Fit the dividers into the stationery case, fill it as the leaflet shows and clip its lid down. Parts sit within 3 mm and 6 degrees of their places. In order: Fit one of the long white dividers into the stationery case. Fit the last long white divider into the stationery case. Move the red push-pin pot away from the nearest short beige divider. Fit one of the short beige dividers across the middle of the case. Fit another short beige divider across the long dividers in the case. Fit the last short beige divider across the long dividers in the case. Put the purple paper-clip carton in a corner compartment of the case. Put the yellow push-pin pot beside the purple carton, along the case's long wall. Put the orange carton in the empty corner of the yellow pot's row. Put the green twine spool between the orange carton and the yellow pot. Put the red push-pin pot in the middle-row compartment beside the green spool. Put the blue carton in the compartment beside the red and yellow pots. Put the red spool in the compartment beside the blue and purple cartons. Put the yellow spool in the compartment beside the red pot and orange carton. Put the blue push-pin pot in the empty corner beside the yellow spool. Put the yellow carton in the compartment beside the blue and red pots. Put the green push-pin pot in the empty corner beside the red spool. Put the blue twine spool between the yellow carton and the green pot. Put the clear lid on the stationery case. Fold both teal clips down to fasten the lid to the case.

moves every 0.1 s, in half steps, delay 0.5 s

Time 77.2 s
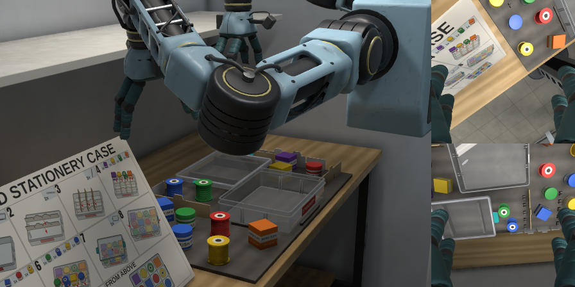C517 R512560580500600500444500417112t519434631i519566631m481566631r481434631e569517629 L476565502508598515592486537111t519566631i519434631m481434631r481566631e507544435

L528490542500544508500e475472525
L526492534497542510500e479468521
L524492527497540510500e483466515
Re500500500 L523492523495536510500e487464513
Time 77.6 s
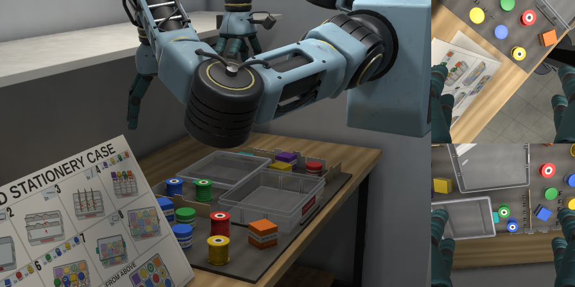C517 R512560580500600500444500417112t519434631i519566631m481566631r481434631e569517629 L480565511510598516599488512111t519566631i519434631m481434631r481566631e502543440

Re500500500 L519492517496534508500e491462512
Re500500500 L517492511494530508500e493462510
L514494507494528508500e498464506
L512494503494524508500e500464504
